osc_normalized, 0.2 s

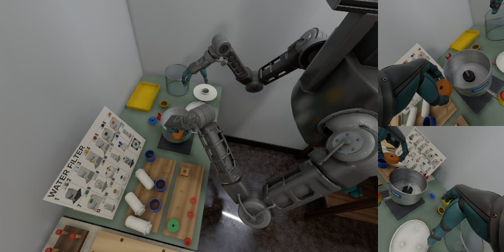R 508 -172 1033, 0 0 -100, 94 35 0, 96, tips 15 -12 123, 21 106 124, 4 106 125, -13 107 122. L 538 117 991, -1 0 -100, -96 28 1, 42, tips 15 -19 124, 24 -75 125, 6 -76 125, -10 -42 56. Base. Camera 434 517 1638, 8 -56 -82, -98 -19 3

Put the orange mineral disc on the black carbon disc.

[0.000, 0.000, 0.000, 0.000, 0.000, 0.000, -1.00, 0.000, 0.000, 0.000, 0.000, 0.000, 0.000, 0.000, 0.000, 0.000, 0.000, 0.000, 0.000, 0.079, -0.278, -0.005, -0.009, -0.004, 0.000, 0.44, 0.000, 0.000, 0.000, 0.000, 0.000, 0.000, 0.000, 0.000, 0.000, 0.000, 0.000, 0.000, 0.000, 0.000, 0.000]
